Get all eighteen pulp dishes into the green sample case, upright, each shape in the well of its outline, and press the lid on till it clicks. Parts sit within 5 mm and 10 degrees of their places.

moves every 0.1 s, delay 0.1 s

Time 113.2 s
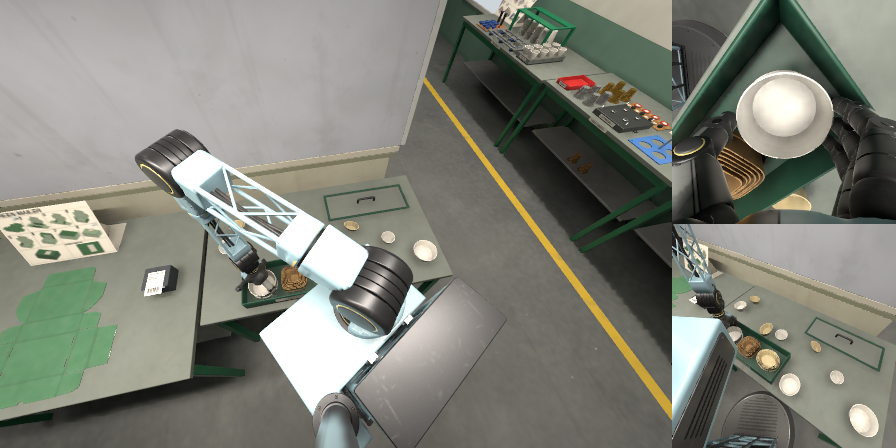C557 R413778349499600501421498561129t500424676i530570678m500576679r470570678e412593352

R500498500
R500489500i500503499r500504499
R500480501t500499500
R500478501i500501499
R501483500t500499500m500500499r500499500
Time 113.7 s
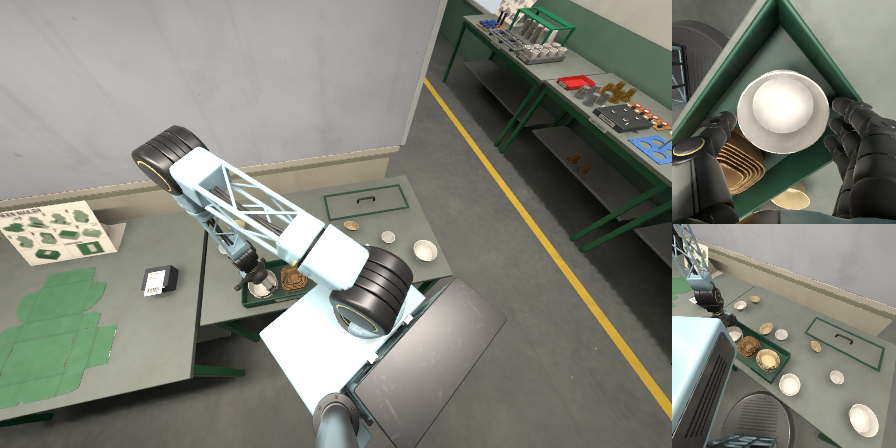C557 R413774349499600501421498561130t500422676i530572678m500575679r470574678e413589351

R500501500t500499500i500499500m500501499
Rt500499500
Rt500499500i500500501
Rt500499500
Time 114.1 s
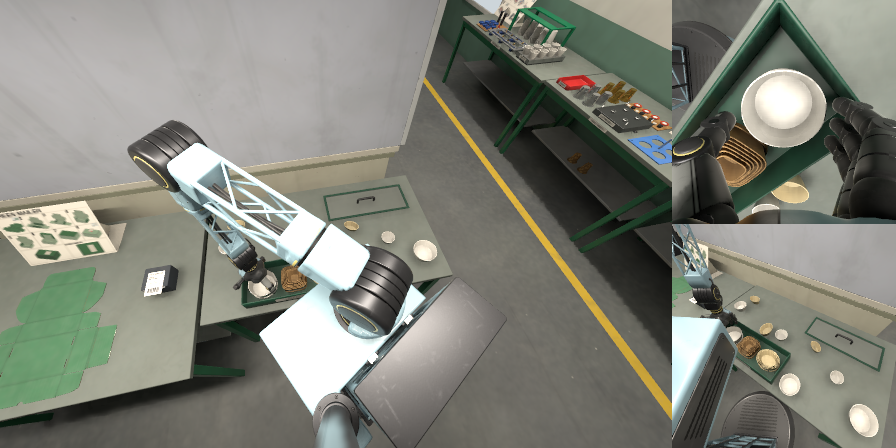C557 R413773349499600501421499561132t500421676i530572678m500576678r470573678e413587351

Rt500499500
R500499500t500502500i500503500m500499500r500502500
R502490501t500499500i500506500m500503500r500506501
R506477501i500506500
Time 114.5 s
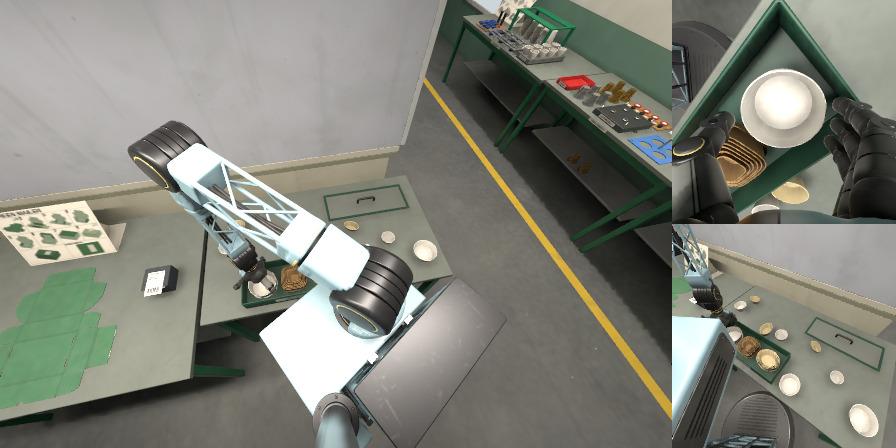C557 R413772349499600501421498561133t500420676i530573678m500576678r470573678e413587351

R521472504
R537477508
R551487512
R557495513500501500500
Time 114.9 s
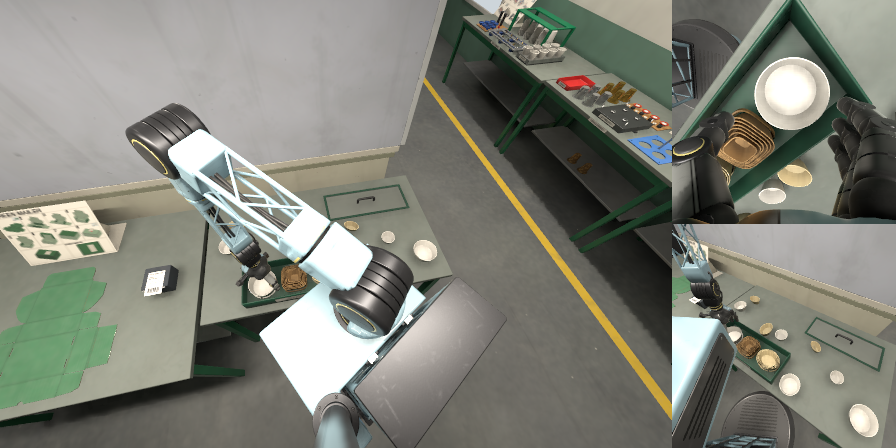C557 R421763351499600501421498561137t500419676i530579678m500579678r470579679e419578355

R558499513
R558500512
R558500513
R559501513
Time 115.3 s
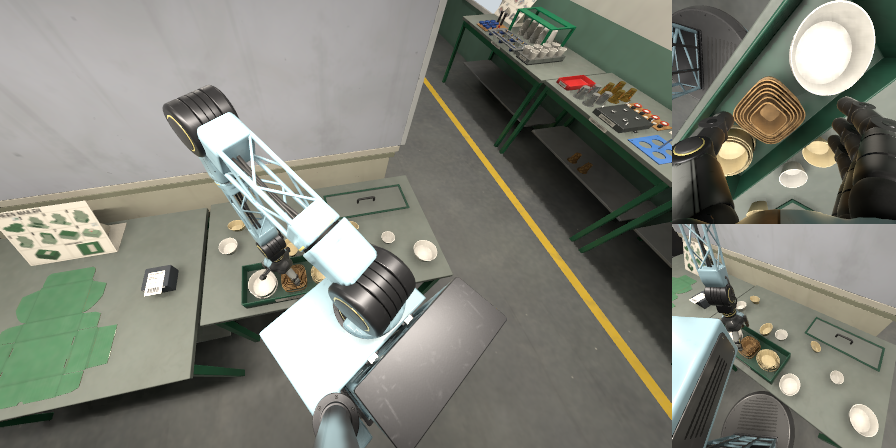C557 R443762355498600502421498561137t500419676i530579678m500579678r470579679e431578370

R559501513
R559500512500501500500
R559500512
R559500512
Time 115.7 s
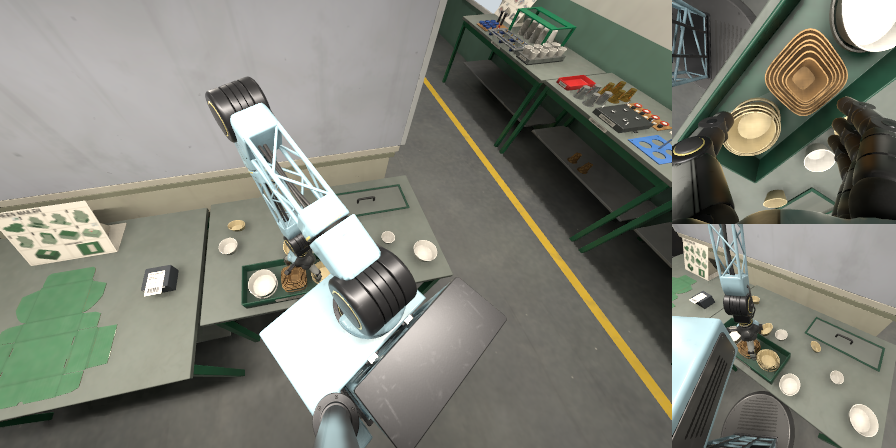C557 R467762360498600501421498561137t500419676i530579678m500579678r470579679e446582385

R558500513
R558500513500501499500
R558500513
R558500513
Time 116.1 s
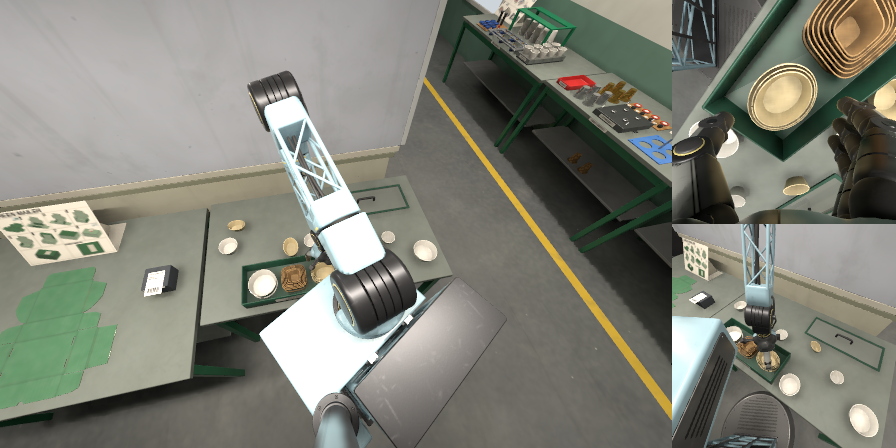C557 R491762365498600501422498562137t500419676i530579678m500579678r470579679e465585398

R558500513500501500500
R559500513
R559500513
R559500512
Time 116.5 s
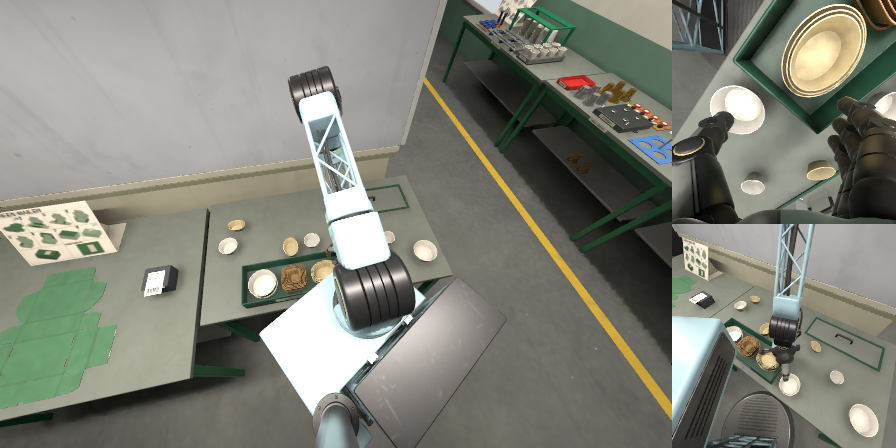C557 R515762370498600501422498563137t500419676i530579678m500579678r470579679e489586407

R558500512
R559500512500501499500
R558500513
R558499513
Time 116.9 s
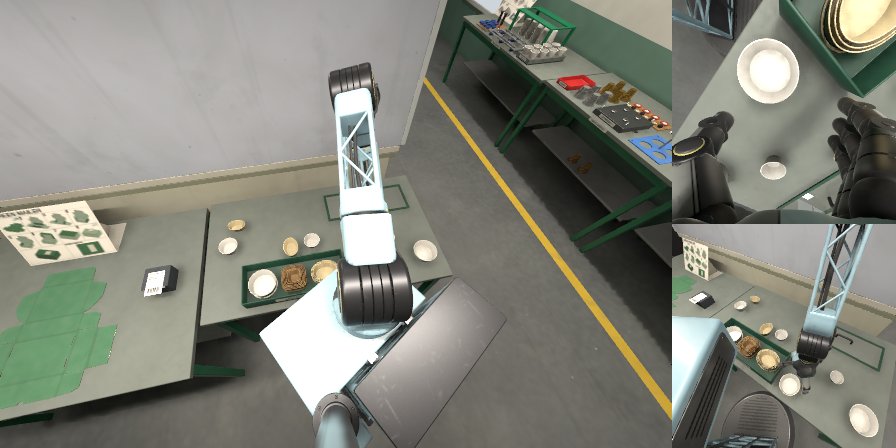C557 R539762375498600501422498563137t500419676i530579678m500579678r470579679e514585410

R558499513500501500500
R559499513
R559500513
R558500513e562492481
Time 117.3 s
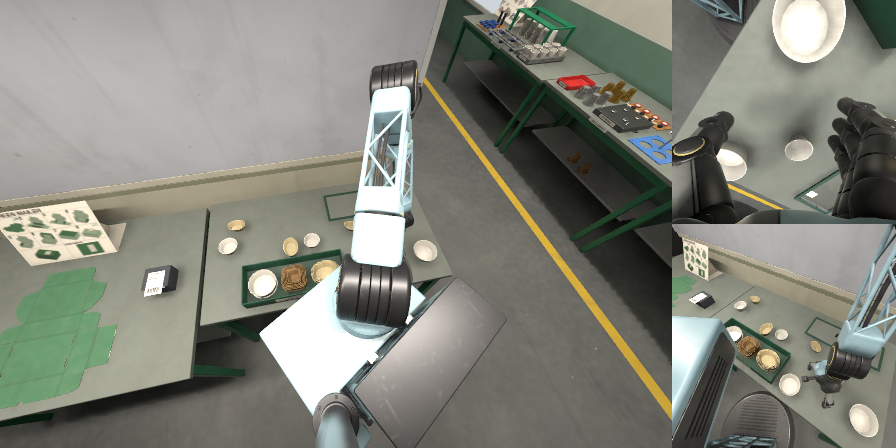C557 R562762380498600501423498564137t500419676i530579678m500579678r470579679e540582407

R558499513500501500500e549496483
R558499513e536500487
R557500512e535501486
R556500512e531504488
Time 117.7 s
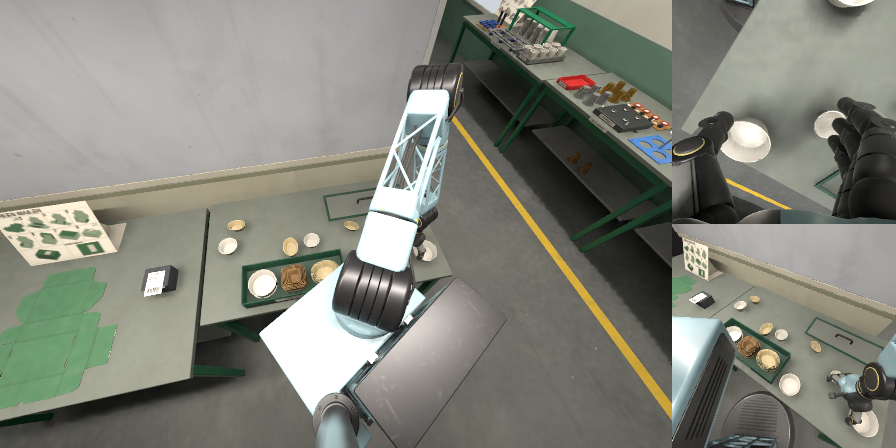C557 R586762386498600501424498564137t500419676i530579678m500579678r470579679e562580400

R555502511500501499500e522509493
R552505511
R540512509
R528517507
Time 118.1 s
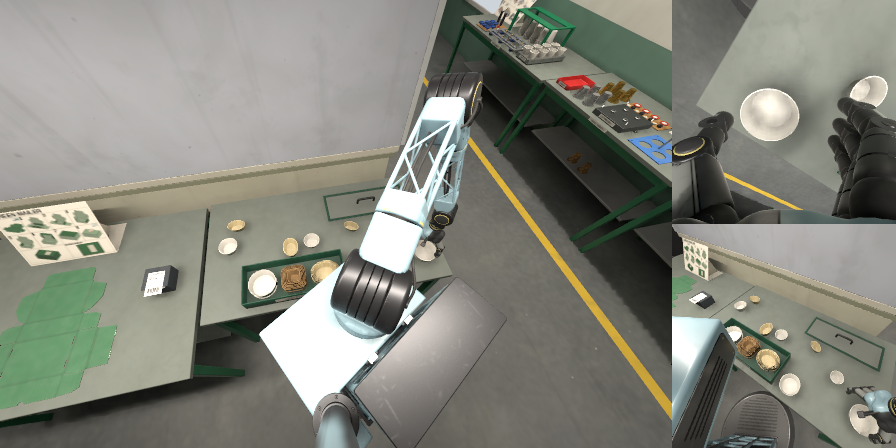C557 R608763390498600501424498565137t500419676i530579678m500579678r470579679e572584397

R515516503
hold
hold
hold
